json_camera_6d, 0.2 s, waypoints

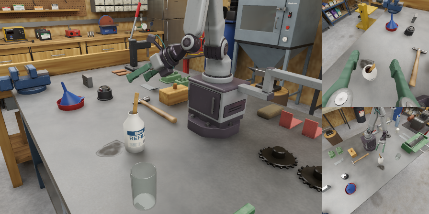R -73 -105 837, -75 39 54, 53 -13 84, 80. Camera 519, 0 -91 -40
{"arm": {"position": [-0.073, -0.105, 0.837], "rotation": [-0.392, -0.913, 0.109, 0.532, -0.129, 0.837], "gripper": 0.080}}

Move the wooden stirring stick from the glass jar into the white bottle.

{"done": true}
